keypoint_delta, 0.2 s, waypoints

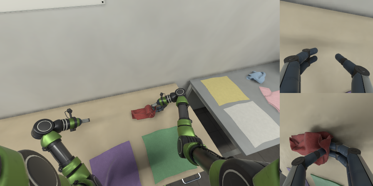R 118 793 459, -45 89 -5, 89 45 10, 0, tips 0 -7 139, 12 10 143, -12 10 143. L -370 698 311, 0 89 46, 97 -12 22, 45, tips 0 32 146, 12 -31 147, -12 -31 146. Base. Head 0 52. Camera 1598, 0 78 62, 100 0 0

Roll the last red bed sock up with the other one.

R502501501491494498490496498t500515492i500486494m500486494 L500500500496501499504500501t500500500i500501500m500500500 B500500500 E501500
